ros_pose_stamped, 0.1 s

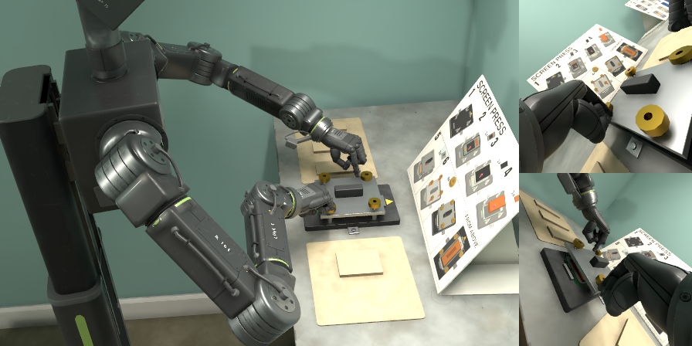R 432 -12 58, 39 18 -90, 81 40 43, 0, tips 17 37 67, 14 40 105, 5 36 63, -9 34 56, -19 32 50. L 550 106 57, 31 -29 -91, -65 63 -42, 0, tips 18 -37 68, 14 -43 105, 5 -36 62, -9 -33 56, -19 -32 50. Base. Camera 145 -1102 992, 12 80 -59, 98 -19 -7
right_pose: {position: {x: 0.4319, y: -0.0118, z: 0.0579}, orientation: {x: 0.516, y: 0.828, z: 0.185, w: 0.119}}
right_gripper: {position: 0.0000}
right_thumb: {thumb_x: 0.0175, thumb_y: 0.0370, thumb_z: 0.0674}
right_index: {index_x: 0.0145, index_y: 0.0399, index_z: 0.1045}
right_middle: {middle_x: 0.0049, middle_y: 0.0363, middle_z: 0.0628}
right_ring: {ring_x: -0.0087, ring_y: 0.0336, ring_z: 0.0556}
right_little: {little_x: -0.0186, little_y: 0.0325, little_z: 0.0499}
left_pose: {position: {x: 0.5495, y: 0.1059, z: 0.0566}, orientation: {x: -0.381, y: 0.899, z: -0.199, w: 0.085}}
left_gripper: {position: 0.0000}
left_thumb: {thumb_x: 0.0176, thumb_y: -0.0370, thumb_z: 0.0675}
left_index: {index_x: 0.0142, index_y: -0.0427, index_z: 0.1054}
left_middle: {middle_x: 0.0053, middle_y: -0.0364, middle_z: 0.0624}
left_ring: {ring_x: -0.0087, ring_y: -0.0334, ring_z: 0.0559}
left_little: {little_x: -0.0190, little_y: -0.0323, little_z: 0.0503}
base: {forward: 0.0000, left: 0.0000, turn_left: 0.000}

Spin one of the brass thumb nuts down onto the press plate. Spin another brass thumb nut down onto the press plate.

right_pose: {position: {x: 0.4532, y: 0.0126, z: 0.0562}, orientation: {x: 0.516, y: 0.828, z: 0.183, w: 0.118}}
right_thumb: {thumb_x: 0.0173, thumb_y: 0.0370, thumb_z: 0.0676}
right_index: {index_x: 0.0143, index_y: 0.0407, index_z: 0.1047}
right_middle: {middle_x: 0.0049, middle_y: 0.0363, middle_z: 0.0627}
right_little: {little_x: -0.0186, little_y: 0.0325, little_z: 0.0498}
left_pose: {position: {x: 0.5534, y: 0.1118, z: 0.0542}, orientation: {x: -0.382, y: 0.899, z: -0.198, w: 0.084}}
left_thumb: {thumb_x: 0.0180, thumb_y: -0.0375, thumb_z: 0.0683}
left_index: {index_x: 0.0140, index_y: -0.0395, index_z: 0.1047}
left_middle: {middle_x: 0.0052, middle_y: -0.0364, middle_z: 0.0623}
left_ring: {ring_x: -0.0087, ring_y: -0.0336, ring_z: 0.0559}
left_little: {little_x: -0.0190, little_y: -0.0323, little_z: 0.0502}
base: {forward: 0.0001, left: 0.0004, turn_left: 0.001}
